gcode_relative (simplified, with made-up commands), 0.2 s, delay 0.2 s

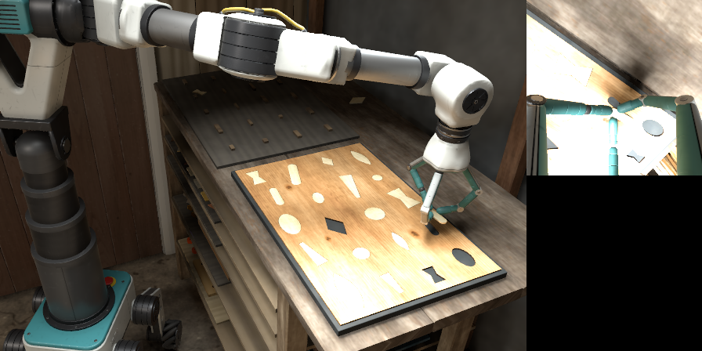R -117 -883 32, 3 1 -100, -83 -56 -3, 13, tips 0 -10 165, 12 6 167, -13 6 167. Base. Camera -1008 -644 716, 83 9 -56, 11 -99 0

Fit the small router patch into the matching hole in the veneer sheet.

G91 G1 X1.1 Y0.1 Z-8.3 A0.1 B0.0 C-1.4 S0.0
